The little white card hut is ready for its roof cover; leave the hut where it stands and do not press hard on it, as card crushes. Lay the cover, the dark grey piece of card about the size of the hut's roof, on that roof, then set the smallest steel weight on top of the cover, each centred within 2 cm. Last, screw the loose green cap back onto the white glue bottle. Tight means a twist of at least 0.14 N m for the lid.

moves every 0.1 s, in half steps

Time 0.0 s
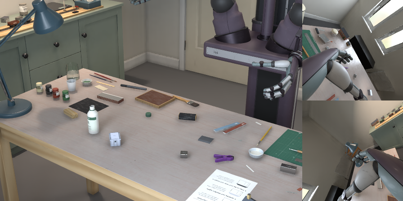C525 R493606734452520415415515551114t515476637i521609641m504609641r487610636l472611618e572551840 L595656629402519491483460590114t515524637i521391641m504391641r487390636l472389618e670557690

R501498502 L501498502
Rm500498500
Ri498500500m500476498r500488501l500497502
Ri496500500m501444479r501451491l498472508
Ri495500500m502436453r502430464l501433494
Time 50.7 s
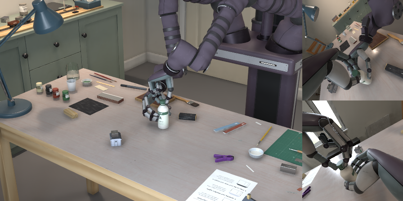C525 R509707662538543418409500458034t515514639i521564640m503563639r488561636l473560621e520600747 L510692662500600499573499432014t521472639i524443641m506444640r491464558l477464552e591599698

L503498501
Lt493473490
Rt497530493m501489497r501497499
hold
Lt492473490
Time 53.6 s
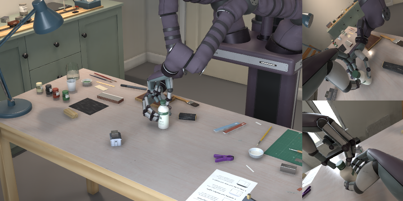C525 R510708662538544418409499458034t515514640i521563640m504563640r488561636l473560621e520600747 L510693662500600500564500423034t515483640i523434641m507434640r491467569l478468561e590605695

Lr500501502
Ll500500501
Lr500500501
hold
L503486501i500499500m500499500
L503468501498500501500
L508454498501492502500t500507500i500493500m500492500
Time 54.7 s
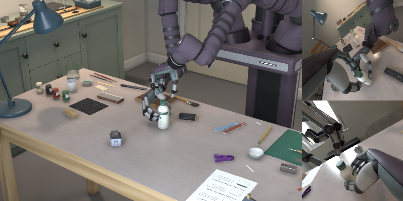C525 R509707662538544419409500458034t514514639i521563640m504563640r488561636l473560621e520599748 L514682659498600508579506439048t515490640i523427641m507427640r491468570l478468562e595593696

R430476494500512500500 L550472471524438502500
R409486490500518500500t502531493i499484494m501489496r500496499 L554478469524436502500
R399494489500522500500 L555484468524436502500
R395498489500524500500 L557490467524436502500
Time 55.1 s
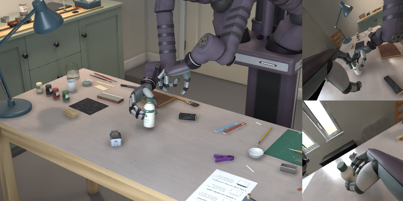C525 R493704660531544415406500466034t511514639i521563640m504564641r488562637l473560621e519599750 L523678654491597521596514477048t515490640i523427641m507427640r491468570l478468562e603582695

R392498488500524500500 L558494469524436502500
R394496487501524502500t504531492 L558494469524436502500e533464502
R394496487501522502500 L560494468524438502500e530466504
R394496487500524500500 L558494469524438502500
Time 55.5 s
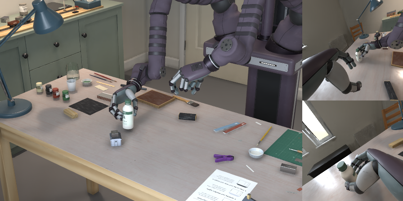C525 R473704658518544412402500480034t513514639i521563640m505564641r488561637l473560621e517604749 L532677649478593531597516520048t515490640i523427641m507427640r491468570l478468562e610574695

R392496488500524500500 L559494471524438502500
R398498487500522500500e504542479 L559496471526436501500
R406498489501520502500e507544475 L559496471526436501500
R423500491501516502500t504531493r500496498e503542482 L557496472523438500500
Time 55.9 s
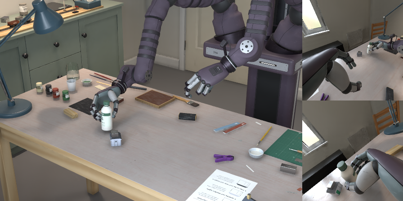C525 R453704655506544410400500493034t513514639i521563640m505564641r488561637l473560621e517611747 L542676643464587534580511559048t515490640i523427641m507427640r491468570l478468562e616568697

R442504492 L555494475522442501500
R460510495500506500500 L546494480519450501500
R476514498 L536496486514464501500
R488510500 L523498492509478499500
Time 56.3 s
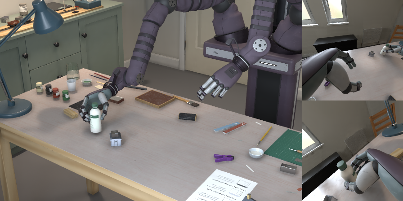C525 R444706654502544410400500498034t515514639i521563640m505563641r487560636l473560621e516617746 L550675638452582531557502582048t515490640i523427641m507427640r491468570l478468562e620564699

hold
L504498500502496499500
hold
hold
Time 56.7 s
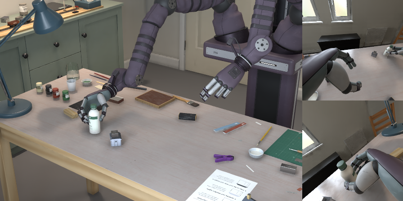C525 R443707654502544410400500498034t515514639i521563640m505563641r488560636l473560621e516618746 L551675638451582530553500585048t515490640i523427641m507427640r491468570l478468562e620563699

Rr500498500
hold
hold
Rt501516498i499491498m500495498r500499500
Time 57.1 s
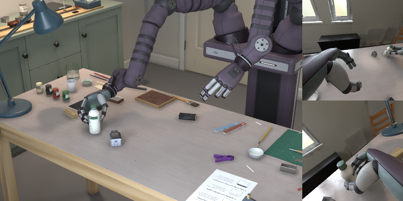C525 R443707654502544410400500498034t515514639i521563640m505563641r487560636l473560621e516618746 L551675638451582530553500585048t515490640i523427641m507427640r491468570l478468562e620563699

Rt500499500i500499500m500499500r500500499
Rt500498500i500502500m500502500r500502500l500502500
R501498502t500497500i500504500m500504500r500505500l500505500
Rt500492500i500512500m500512500r500516500l500516500
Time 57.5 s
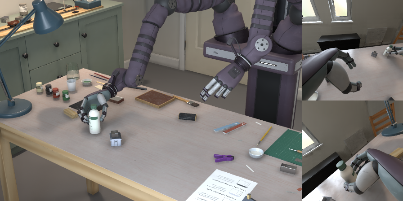C525 R443707654502544410400500498040t515511640i522566641m505566641r487562636l473563621e516618746 L551675638451582530553500585048t515490640i523427641m507427640r491468570l478468562e620563699

Rt500490500i500515500m500515500r500517500l500516501
Rt500495500i500510500m500510500r500513500l500513500
Rt500501500l500508499
R502496511t500496500i500506500m500506500r500508500l500510499
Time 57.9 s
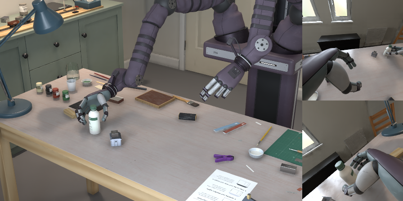C525 R443707654502544410400500498061t515503640i522579641m504580641r487580636l473581621e516619746 L551675638451582530553500585048t515490640i523427641m507427640r491468570l478468562e620563699

R503492529t500495500r500506500
R502486547
R500480560
R499470570
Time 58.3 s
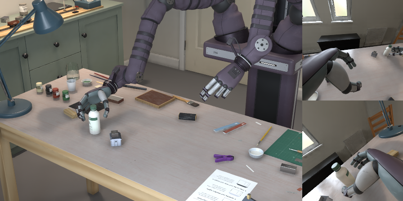C525 R443705661502544410400500498072t515498640i522585641m504585641r487586636l473588620e514614750 L551675638451582530553500585048t515490640i523427641m507427640r491468570l478468562e620563699

R499454579
R501438582
R500428585
R500432576
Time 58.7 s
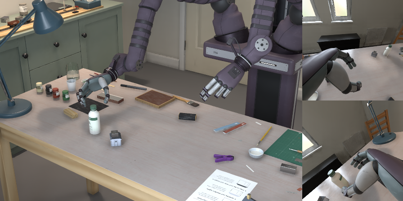C525 R442698674501544410400500499072t515498640i522585641m504585641r487586636l473588620e511600760 L551675638451582531553500585048t515490640i523427641m507427640r491468570l478468562e620563699

R500446560
R501466538
R503482517
hold
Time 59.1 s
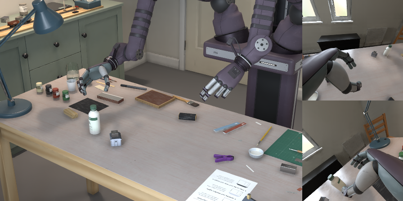C525 R442689684502544410400500498072t515498640i522585641m504585641r487586636l473588620e511593767 L551675638451582530553500585048t515490640i523427641m507427640r491468570l478468562e620563699

hold
hold
hold
hold
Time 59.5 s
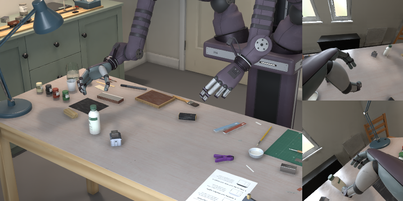C525 R442689684502544410400500498072t515498640i522585641m504585641r487586636l473588620e511593767 L551675638451582530553500585048t515490640i523427641m507427640r491468570l478468562e620563699

hold
hold
hold
hold
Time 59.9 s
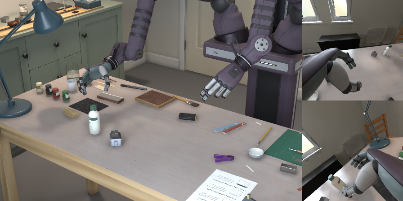C525 R442689684502544410400500498072t515498640i522585641m504585641r487586636l473588620e511593767 L551675638451582530553500585048t515490640i523427641m507427640r491468570l478468562e620563699

done
